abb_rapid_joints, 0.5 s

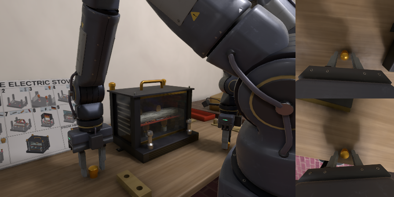R joints -33 45 -22 136 -30 8 29, 293 -128 24, 0 0 -100, 29 -96 0, 42. L joints 12 42 -9 101 -24 33 1, 451 331 25, 0 0 -100, 0 -100 0, 42. Torso joints 488. Base. Camera -1 492 311, 77 -62 -18, -63 -78 -1
T_ROB_R: MoveAbsJ [-32.7,45.5,-21.6,135.7,-29.5,7.7,29.2], vmax, fine, tool0;
T_ROB_R: g_MoveTo 42.3;
T_ROB_L: MoveAbsJ [12.4,41.5,-9.1,101.4,-24.3,33.1,0.9], vmax, fine, tool0;
T_ROB_L: g_MoveTo 42.3;
Set_torso [488.4];
Set_base [0.0,0.0,0.0];

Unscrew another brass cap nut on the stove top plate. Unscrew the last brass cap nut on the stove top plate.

T_ROB_R: MoveAbsJ [-39.0,27.8,-23.4,133.2,-17.6,28.3,41.7], vmax, fine, tool0;
T_ROB_L: MoveAbsJ [15.0,32.1,0.2,100.4,-27.7,45.5,-23.8], vmax, fine, tool0;
